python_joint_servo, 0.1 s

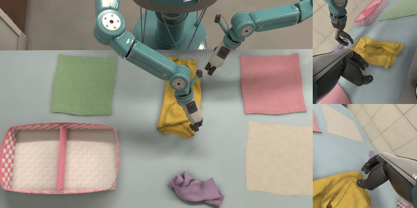R joints 100 2 -109 68 59 -46 57, 627 61 853, 9 -3 -100, 88 46 6, 31, tips 15 24 124, 21 70 125, 4 70 125. L joints 71 59 -78 137 47 -66 56, 400 144 855, -11 -8 -99, -89 46 6, 29, tips 15 -24 124, 21 -69 125, 4 -69 125. Torso joints 242. Base. Camera 856 -67 2042, -23 -1 -97, -1 100 0
right.servo_j([1.739, 0.037, -1.903, 1.193, 1.025, -0.808, 0.992])
right.gripper.move(0.031)
right.move_thumb(0.015, 0.024, 0.124)
right.move_index(0.021, 0.070, 0.125)
right.move_middle(0.004, 0.070, 0.125)
left.servo_j([1.234, 1.031, -1.364, 2.400, 0.812, -1.148, 0.984])
left.gripper.move(0.029)
left.move_thumb(0.015, -0.024, 0.124)
left.move_index(0.021, -0.069, 0.125)
left.move_middle(0.004, -0.069, 0.125)
torso.move(0.242)
base.move(0.000, 0.000, 0.000)

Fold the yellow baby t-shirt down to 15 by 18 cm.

right.servo_j([1.748, 0.072, -1.899, 1.255, 1.009, -0.824, 1.030])
right.move_middle(0.004, 0.071, 0.126)
left.gripper.move(0.030)
